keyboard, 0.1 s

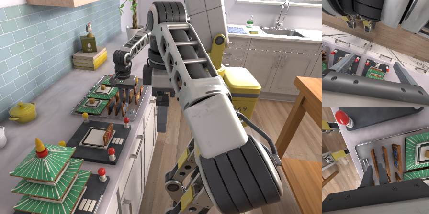R -155 522 851, 0 100 0, -99 0 14, 17. L 13 283 410, 0 100 0, -2 0 -100, 110. Base. Camera 1516, 2 55 84, 100 -4 0

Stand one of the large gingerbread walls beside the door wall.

R> f7
